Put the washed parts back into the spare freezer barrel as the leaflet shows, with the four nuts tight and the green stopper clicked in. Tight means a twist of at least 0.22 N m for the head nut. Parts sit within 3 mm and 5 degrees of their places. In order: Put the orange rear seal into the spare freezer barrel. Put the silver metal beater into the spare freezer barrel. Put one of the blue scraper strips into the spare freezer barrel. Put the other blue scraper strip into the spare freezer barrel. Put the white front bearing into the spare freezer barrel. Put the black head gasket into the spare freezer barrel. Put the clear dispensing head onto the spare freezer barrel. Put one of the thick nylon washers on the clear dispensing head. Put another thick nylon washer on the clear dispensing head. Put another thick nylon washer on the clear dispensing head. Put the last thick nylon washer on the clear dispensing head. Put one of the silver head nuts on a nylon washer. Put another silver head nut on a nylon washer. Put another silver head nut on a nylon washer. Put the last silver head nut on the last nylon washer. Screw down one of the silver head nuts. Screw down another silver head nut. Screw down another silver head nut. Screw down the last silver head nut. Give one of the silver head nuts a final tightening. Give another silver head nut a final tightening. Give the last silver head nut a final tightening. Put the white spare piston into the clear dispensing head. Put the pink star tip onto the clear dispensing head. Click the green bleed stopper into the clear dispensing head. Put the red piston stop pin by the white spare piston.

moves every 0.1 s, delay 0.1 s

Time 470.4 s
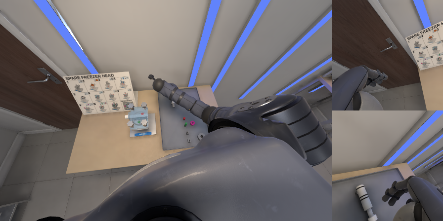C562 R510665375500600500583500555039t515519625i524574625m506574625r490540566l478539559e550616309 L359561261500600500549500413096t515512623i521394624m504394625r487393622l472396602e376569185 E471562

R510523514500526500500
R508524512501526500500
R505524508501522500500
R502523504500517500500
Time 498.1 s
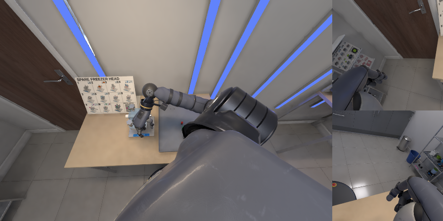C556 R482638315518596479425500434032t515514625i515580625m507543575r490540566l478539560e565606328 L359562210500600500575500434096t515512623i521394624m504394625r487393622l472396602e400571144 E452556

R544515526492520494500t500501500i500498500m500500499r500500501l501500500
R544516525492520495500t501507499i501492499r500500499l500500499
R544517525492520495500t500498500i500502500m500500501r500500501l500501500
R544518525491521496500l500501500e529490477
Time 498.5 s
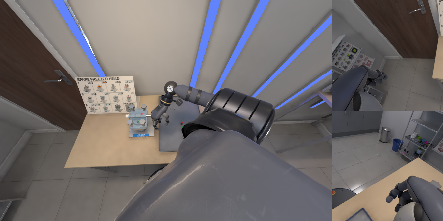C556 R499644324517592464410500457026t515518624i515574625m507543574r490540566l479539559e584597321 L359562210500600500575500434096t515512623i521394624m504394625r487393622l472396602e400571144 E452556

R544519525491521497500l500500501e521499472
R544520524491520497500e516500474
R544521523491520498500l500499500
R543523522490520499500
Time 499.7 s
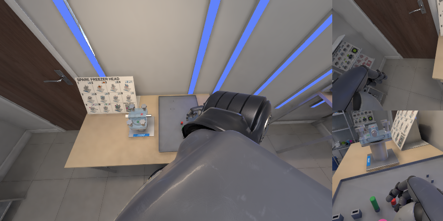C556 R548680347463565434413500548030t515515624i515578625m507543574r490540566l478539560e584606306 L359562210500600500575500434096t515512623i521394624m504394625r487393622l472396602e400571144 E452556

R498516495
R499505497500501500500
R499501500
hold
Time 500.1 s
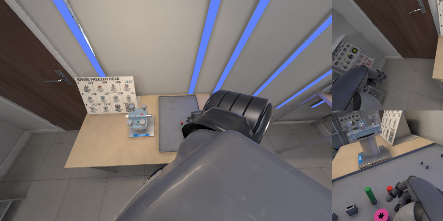C556 R548685346460564435415500552030t515515624i515578625m507543574r490540566l478539560e582608306 L359562210500600500575500434096t515512623i521394624m504394625r487393622l472396602e400571144 E452556

R499501500
R497507496
R494514493t500501500
R495516494t500505500i500496500m500500499r500500499l500500499
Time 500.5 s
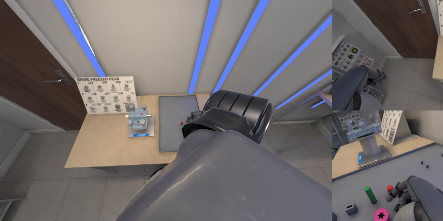C556 R547687345460564435415500552030t515515624i515578625m507543574r490540566l478539560e580610306 L359562210500600500575500434096t515512623i521394624m504394625r487393622l472396602e400571144 E452556

R497514496t500503500i500498500m499500500l501500500
R499508498t500505500i500496500m500500499l500500499
Rt499500500i500501500m500500501l501500500
Rt500499500
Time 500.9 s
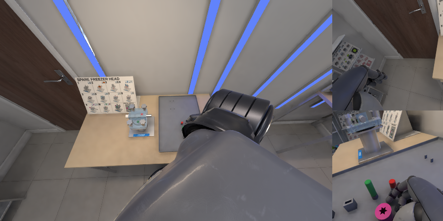C556 R546692344460564435415500552025t515519624i515575625m506543574r490540566l479539559e577611307 L359562210500600500575500434096t515512623i521394624m504394625r487393622l472396602e400571144 E452556

Rt500503500i500498500r500500501l500500501
R500500500t500507500i500492500
Rt500504500i500496500m500500499r500501500l500501500
Rt501509499i501492499m500500497r500500497l500501498
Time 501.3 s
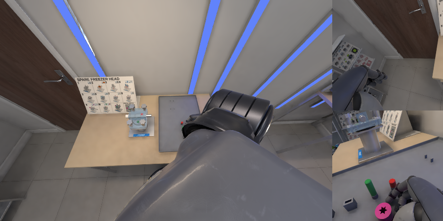C556 R546692344460565435415500552019t515523624i515571625m506543575r490540566l479539560e578611307 L359562210500600500575500434096t515512623i521394624m504394625r487393622l472396602e400571144 E452556

Rt501514497i501487497l501500497
Rm500500497r500500497l501500497
Rt500508499i500493499m500500497r500500497
Ri501493499m500500497r500500497l500500498
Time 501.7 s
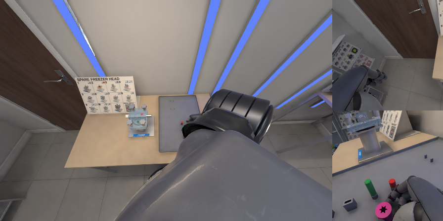C556 R546692344460565435415500552014t515527624i515568624m506543571r490540563l479539557e578611307 L359562210500600500575500434096t515512623i521394624m504394625r487393622l472396602e400571144 E452556

Rm500500497r500500497l500500498
Rt500505499i501494499m500500497r500500497l500500498
Rt500504499i500496499m500500497l500501498
Rt500503499i500497499
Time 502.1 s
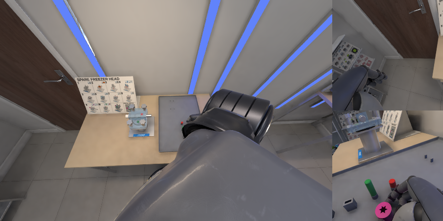C556 R546691344460564435415500552014t515526624i515568625m507544567r491540559l479540554e577611307 L359562210500600500575500434096t515512623i521394624m504394625r487393622l472396602e400571144 E452556

Rt500501500i500499500m500500501r500500501l500500501
Rt500499500i500501500m500500502
Rt500498500i500502500
Rt500497500i500503500
Rt500496500i500504500
Rt500491500i500507500m500500503r500500502l500500502
Rm500500504r500501504
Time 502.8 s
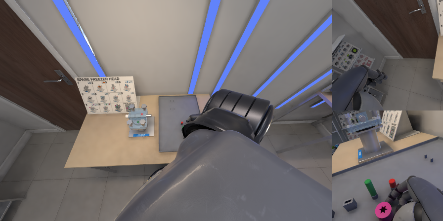C556 R546692344460564435415500552021t515522624i515573625m507544568r491540560l479540555e577611307 L359562210500600500575500434096t515512623i521394624m504394625r487393622l472396602e400571144 E452556

Rm500500505
Rr499501503l500500502
Rr499500502
Rm500500501l500500502
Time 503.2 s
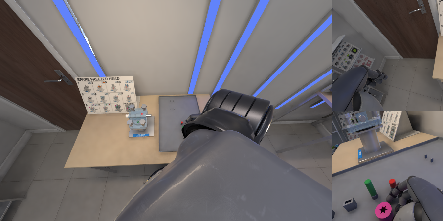C556 R546692344460564435415500552030t515515624i515578625m507543574r490540565l478539558e577611307 L359562210500600500575500434096t515512623i521394624m504394625r487393622l472396602e400571144 E452556

Ri500501500l500500502
Rr500500501
Rl501499502
R500499500
R500492500
R501483500500503500500
R505481502500511500500l500500499
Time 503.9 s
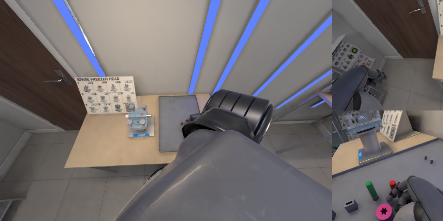C556 R546688344459565436416500554031t515515624i515578625m507543574r490540566l479539560e581610303 L359562210500600500575500434096t515512623i521394624m504394625r487393622l472396602e400571144 E452556

R508483503500517501500
R508492503500516501500
R506501502500512500500
R502504501499507500500
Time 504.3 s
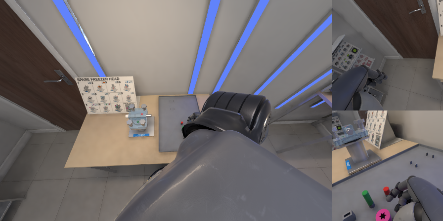C556 R548684346446565446429500571031t515515624i515578625m507543574r490540566l479539560e586609294 L359562210500600500575500434096t515512623i521394624m504394625r487393622l472396602e400571144 E452556

R500502501
hold
hold
hold
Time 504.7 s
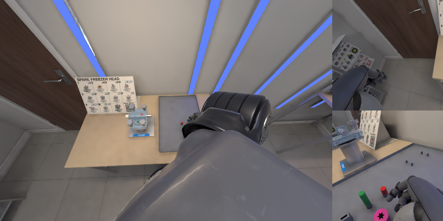C556 R549685346445564447431500572031t515515624i515578625m507543574r490540566l479539560e586609293 L359562210500600500575500434096t515512623i521394624m504394625r487393622l472396602e400571144 E452556

hold
R496508497
R493515495t500503500i500497500e494505502
R493516495t500505500i500496500r500500499e493505503
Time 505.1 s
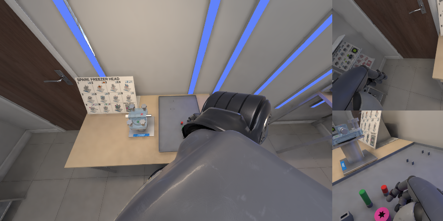C556 R547689344445564447431500572029t515516624i515577625m507543574r490540566l479539560e585610294 L359562210500600500575500434096t515512623i521394624m504394625r487393622l472396602e400571144 E452556

R496513497501500500500t500502500i500498500r501500500e492505504
R498508498t500504500i500496500r500500499e494503503
R499503499500500500500t500499500i500500501r500500501
hold
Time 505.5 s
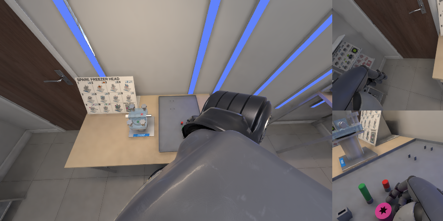C556 R546692344444564447431500572025t515519624i515575626m507543574r490540566l479539559e582612295 L359563210500600500575500434096t515512623i521394624m504394625r487393622l472396602e400571144 E452556

Rt500503500i500497500
Rt500507500i500494500
Ri500493500
Ri500494500r500500499
R500500500t500504500i500495500
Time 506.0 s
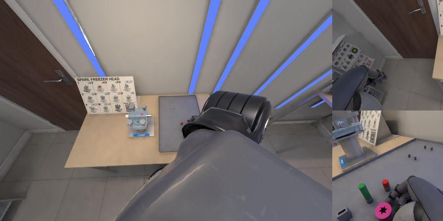C556 R546692344445564447431500572017t515524624i515570626m507543574r490540567l479539559e582612295 L359563210500600500575500434096t515512623i521394624m504394625r487393622l472396602e400571144 E452556

Rt500502499i500496499
Rt500508498i501492498m500500498r500500498l500501499
Rt501510497i502489497m500500497r500500497l501500497
Rt501510498m500500497
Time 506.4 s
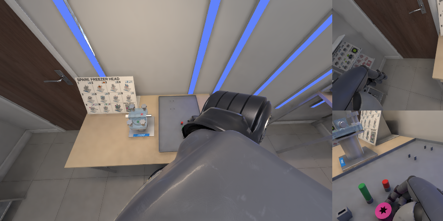C556 R546692344445564447431500572015t515525624i515567625m507543572r490540564l479539558e582612295 L359563210500600500575500434096t515512623i521394624m504394625r487393622l472396602e400571144 E452556

Rt501511498i501489498m500500497r500500497l501500497
Rt501510498i501490498m500500497r500500497l501500497
Rm500500497
Rm500500497r500500497l500500498
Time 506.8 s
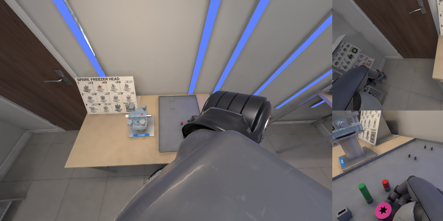C556 R546692344445564447431500572015t515525624i515567626m507544569r490540561l480539555e582612295 L359562210500600500575500434096t515512623i521394624m504394625r487393622l472396602e400571144 E452556

R500499500t500506499i500494498m500500497l500500498
R500493500m500500497r500501498l500501499
R500486500m500501498l500501499
R499476500501501499500i501494499
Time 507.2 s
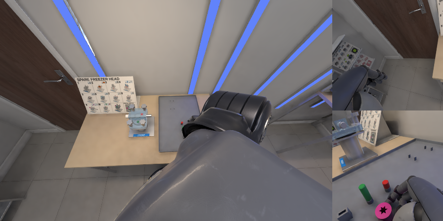C556 R546690343445564447431500572015t515525624i515567625m507544565r491540559l479539553e584611293 L359562210500600500575500434096t515512623i521394624m504394625r487393622l472396602e400571144 E452556

R497466501501501498500r499501499l500501500
R488458503502501497500
R479455505503502497500t500508498i501492498r499501499l500501500
R471457507503502496500t500510498i501490498m500500499r500501499l500501499e519482489
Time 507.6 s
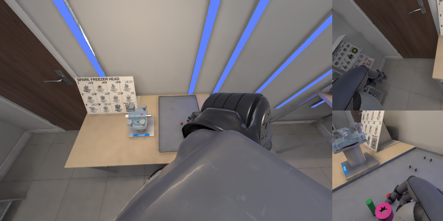C556 R541672345447569450432501574016t515525624i515567625m507544565r490541558l479541553e593604284 L359562210500600500575500434096t515512623i521394624m504394625r487393622l472396602e400571144 E452556

R465461509504502495500t501511497i502489497
R459465509504502494500t501512497i502488497m500500498r500501498l500501499
R457469509504503493500t501511497i502490497
R455472509505504493500t501509498i501491498m500501499r500501499l500500499
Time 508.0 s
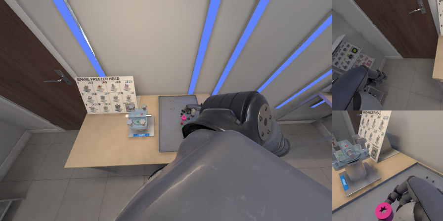C556 R527658348452575455434503575015t515525624i515567625m507544563r490542557l478542552e599597286 L359562210500600500575500434096t515512623i521394624m504394625r487393622l472396602e400571144 E452556

R454474508505504492500t501508498i501493498
R452476507505503491500t501507499m500500501
R451478506505503491500r500500501l501500501e488504533
R450480506505504490500t500507499e477516531
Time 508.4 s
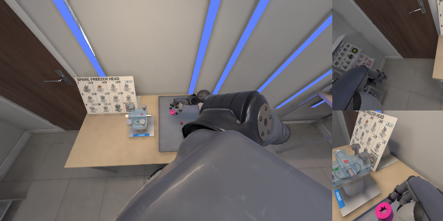C556 R503646352462585465439505579016t515525624i515567625m507545563r490543556l478542551e598595299 L359562210500600500575500434096t515512623i521394624m504394625r487393622l472396602e400571144 E452556

R449481506506505488500t500507499i500494499e467523533
R449483506506505487500t500508498m500500501e458526536
R449484505506505487500t501509498i501492499
R448486504506506487500t501510498i502490498m500500499r500500499
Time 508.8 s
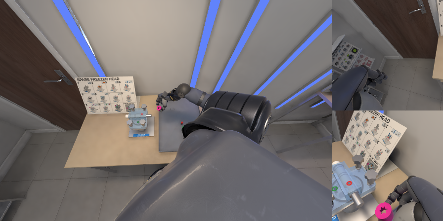C556 R484640354474593473445509583015t515525624i515567625m507545564r490543557l479542552e580605315 L359562210500600500575500434096t515512623i521394624m504394625r487393622l472396602e400571144 E452556

R447487503506506486500t501511498i502488497l500500499
R446488502505505484500t501512497i502487496
R445489500505505483500t501514497i502486496
R444491498505505483500
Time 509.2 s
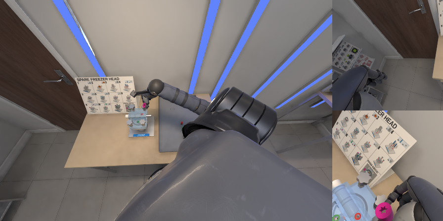C556 R459635355498599484456514589015t516525624i515566625m507545563r490543556l478542551e546612328 L359562210500600500575500434096t515512623i521394624m504394625r487393622l472396602e400571144 E452556

R444493496505506482500
R445495495504506481500t500513497i501488497
R445498493503506481500t500515496i501487496
R449502491503506482500
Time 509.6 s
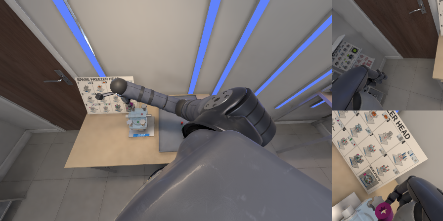C556 R436633353524596488469519593015t515525624i515566625m507545563r490543556l478542551e508606330 L359562210500600500575500434096t515512623i521394624m504394625r487393622l472396602e400571144 E452556

R454505489502505482500
R464511488502505483500t501514496
R476518487501505485500
R484523487500504487500e462476480
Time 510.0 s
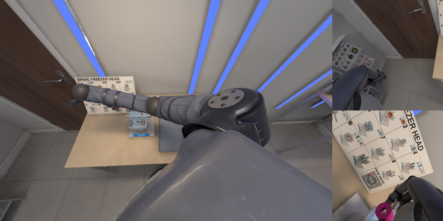C556 R422636349546588488481522596015t515526624i515567625m507545563r490543556l478542551e482594321 L359563210500600500575500434096t515512623i521394624m504394625r487393622l472396602e401571144 E452556

R493526489500504487500e467475482
R508531494500505486500e475480485
R520533498500504487500e487490490
R522526501500502493500e504504502
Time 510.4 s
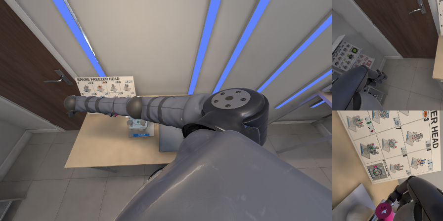C556 R422647345563576485493525597015t515526624i515567625m507545563r490543556l478542551e471586314 L359562210500600500575500434096t515512623i521394624m504394625r487393622l472396602e400571144 E452556

R518517501e513512511
R510509501t501510498i502490498
Rt500506499i501494499
Rm500500501l500500501
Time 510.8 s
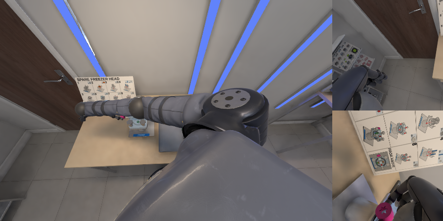C556 R427654345565574484494525597015t515526624i515567625m507545563r490543556l478542551e474589316 L358562210500600500575500434096t515512623i521394624m504394625r487393622l472396602e400571144 E452556

Rr500500501
Rm500500502
hold
R502499500499501500500
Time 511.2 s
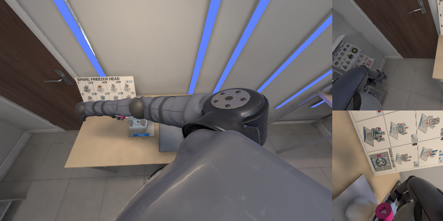C556 R428654345565574484494525597016t515525624i515567625m507545564r490543557l478542552e475589317 L359563210500600500575500434096t515512623i521394624m504394625r487393622l472396602e401571144 E452556

R503499500
R503500501500501499500
R504500500e504499506
R505499500e507500510
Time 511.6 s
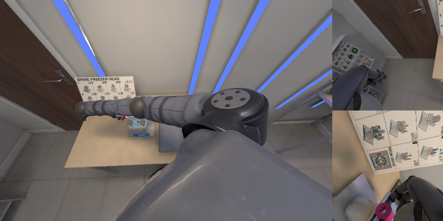C556 R429654345566573483496526596016t515525624i515567625m507545565r490543557l478542552e475589318 L359562210500600500575500434096t515512623i521394624m504394625r487393622l472396602e400571144 E452556

R507500501e508502510
R507500501e507502508
R506500501e507501507
R506500500t500508499l501499501e507501507
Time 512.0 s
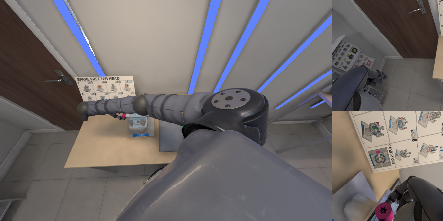C556 R431653345566574483496526597016t515525624i515567625m507545565r490543557l478542552e478589322 L359562210500600500575500434096t515512623i521394624m504394625r487393622l472396602e400571144 E452556

R506500500t500507499e507502505
R506500500
R506500500
R506500500
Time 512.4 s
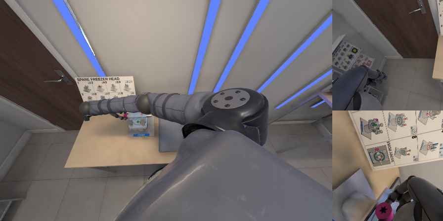C556 R434654345566573483496526597015t515525625i515567625m507545565r490543558l479541553e481591324 L359562210500600500575500434096t515512623i521394624m504394625r487393622l472396602e400571144 E452556

R506500500
hold
hold
Ri501494499
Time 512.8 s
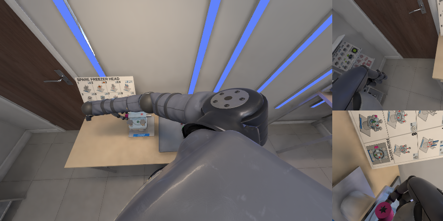C556 R435654345566574483496526596015t515525625i515567625m507545565r490543558l479541553e483592325 L359562210500600500575500434096t515512623i521394624m504394625r487393622l472396602e400571144 E452556

Rt500502499i500497499
Rt500499500i500501500
Rt500498500i500502500
Rt500497500i500503500
Rt500496500i500504500
Rt500495500i500505500m500499503r500498502l500500502
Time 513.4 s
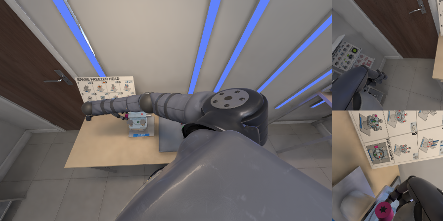C556 R435654345566573483496526596019t515523624i515570625m507545565r490543558l479541553e483592325 L359562210500600500575500434096t515512623i521394624m504394625r487393622l472396602e400571144 E452556

Rm500499506r500498504
Rm499500506r500499503l501497503
Rm499500506r500500502l501498503
Rr500500502l500499503
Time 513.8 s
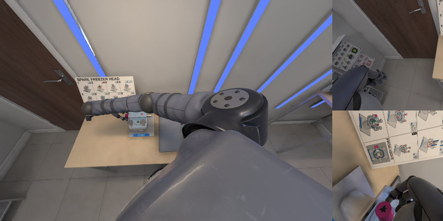C556 R435654345566573483496526596025t515519624i515575626m506544571r490541561l479539555e483592325 L359562210500600500575500434096t515512623i521394624m504394625r487393622l472396602e400571144 E452556

Rm500500502l500500502
Rm500500501r500500502l500500502
Rr500500502
Rm500500501l500500502
Rr500500502
Re502504497
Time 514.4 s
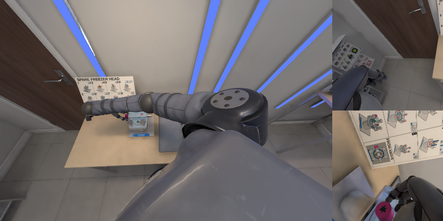C556 R435653345566573483496526597025t515519624i515575626m506543574r490541565l478539560e483592325 L359562210500600500575500434096t515512623i521394624m504394625r487393622l472396602e400571144 E452556

Re502509492
Re502512489
Re502512488
Re501512487
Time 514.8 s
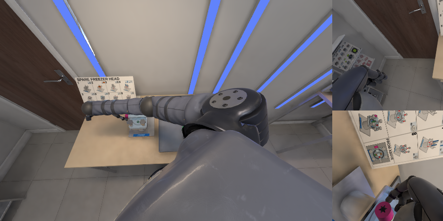C556 R435653345565574483496526596025t515519624i515575626m506543574r490541565l478539560e484596321 L359562210500600500575500434096t515512623i521394624m504394625r487393622l472396602e400571144 E452556

Re500511486
Re500509486
hold
hold
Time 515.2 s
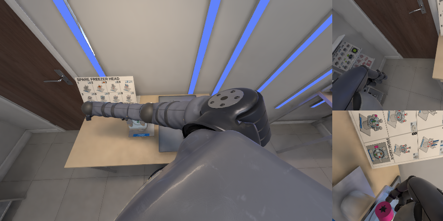C556 R435653345566573483496526596025t515519624i515575626m506543574r490541565l478539560e483600316 L359562210500600500575500434096t515512623i521394624m504394625r487393622l472396602e400571144 E452556

hold
R493492501
R485483501t500504500i500495500e487484501
R480474501501498502500t500505500e486479508
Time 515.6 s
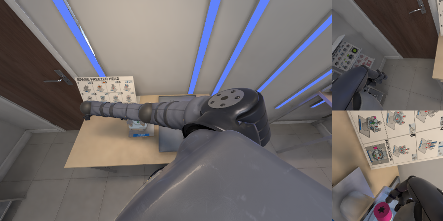C556 R432650345566574483496526596025t515519624i515574626m506543574r490541565l478539560e480596316 L359562210500600500575500434096t515512623i521394624m504394625r487393622l472396602e400571144 E452556

R480468503501495503500t500505500i500495500e492478515
R489471505501493505500t500503499i500496499e504476531
R505482505501493505500t500508498i501491498m500500498r500500499l501501498e518482539
R514488505500493504500t500501500i500497500m500500501r500500501l501500500e523491533
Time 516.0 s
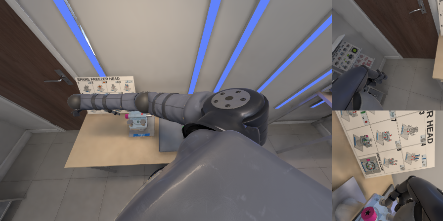C556 R428639347562578491485523596015t516525624i515568625m506543574r490541565l479539559e482587328 L359563210500600500575500434096t515512623i521394624m504394625r487393622l472396602e401571144 E452556

R513487504499492504500t500505499i501494499m500500499r500500499l500500499e522495525
R510485504500492504500t499497501i499504501m500500501r500500501l500500501e521496521
R517487506500490506500e531500524
R531490509500486509500
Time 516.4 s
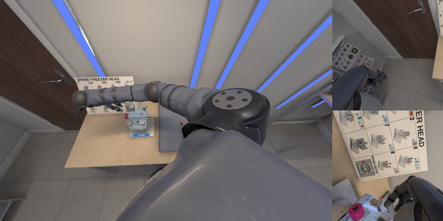C556 R435633350555583501468521592015t515525624i515568625m506543574r490541566l479539560e494586339 L359563210501600500575500434096t515512623i521394624m504394625r487393622l472396602e401571144 E452556

R544493511500483511500
R551498509499482511500t500499500
R553502506497481511500
R551506502497482510500
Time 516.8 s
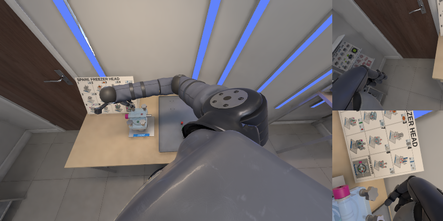C556 R456633354538592512440514579016t515524624i515569625m506543574r490541566l479539560e525587350 L358562210500600500575500434096t515512623i521394624m504394625r487393622l472396602e400571144 E452556

R550509499497483510500e580482508
R549511497496484509500
R550512496495485508500
R550514495495485508500
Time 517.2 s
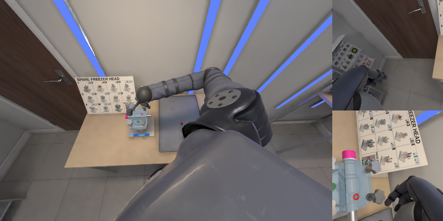C556 R477638353522596515422509561016t515524624i515569625m506543574r490541566l479539560e560577352 L359562210500600500575500434096t515512623i521394624m504394625r487393622l472396602e400571144 E452556

R549515494495486507500
R548517493495487506500
R546518491495488506500
R545519490495489506500
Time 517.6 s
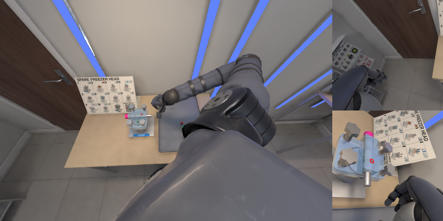C556 R495644350512599512411505546016t515524624i515569625m506543574r490541566l479539560e582558346 L359562210500600500575500434096t515512623i521394624m504394625r487393622l472396602e400571144 E452556

R545520489495490505500
R544522489495490504500
R541523489495491503500
R536522489496493503500
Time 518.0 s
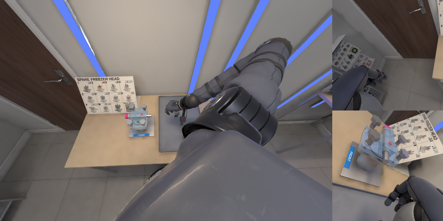C556 R514654345504600506405502532016t515524624i515569625m506543574r490541566l479539560e588546343 L359562210500600500575500434096t515512623i521394624m504394625r487393622l472396602e400571144 E452556

R531521490497494502500
R528523490497495502500
R527528490497495502500
R523530491498495502500
